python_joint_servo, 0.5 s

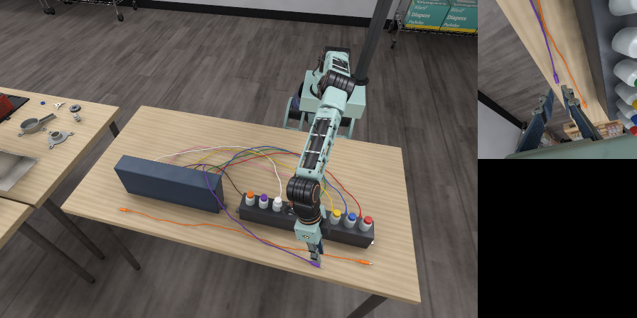R joints -1 69 -15 41 34 69 -96, 749 36 83, 11 30 -95, -98 18 -6, 22. Torso joints 330. Base. Camera 1142 -84 936, -63 -19 -75, -26 97 -3
arm.servo_j([-0.018, 1.198, -0.260, 0.711, 0.602, 1.208, -1.671])
arm.gripper.move(0.022)
torso.move(0.330)
base.move(0.000, 0.000, 0.000)

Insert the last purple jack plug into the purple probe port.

arm.servo_j([-0.015, 1.266, -0.241, 0.727, 0.603, 1.119, -1.693])
